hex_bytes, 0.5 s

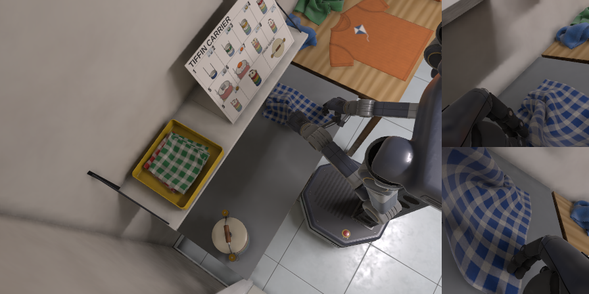R 327 1460 665, -4 100 -3, -66 0 76, 28, tips 15 26 125, 24 68 126, 7 68 125, -10 40 66, -22 39 60. L 161 1307 570, 2 98 22, 55 17 -82, 0, tips 14 -40 125, 24 -50 126, 6 -52 126, -10 -43 56, -22 -41 51. Base. Camera 1484, -12 93 34, 99 13 0

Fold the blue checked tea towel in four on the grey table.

7FD809864800800800C6D8008477FF8007AA8007FF7BA7FB8008008008008008008007FC802800800800FFF800800800800800800800800800800800800800800800800800800
